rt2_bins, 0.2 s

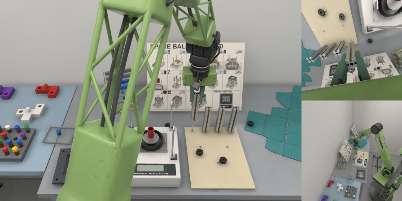R 728 81 171, 0 0 -100, -56 83 0, 22. Base. Camera 7 -235 814, 62 45 -64, 58 -82 -1

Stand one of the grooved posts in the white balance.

0 128 128 132 128 128 128 226 128 128 128
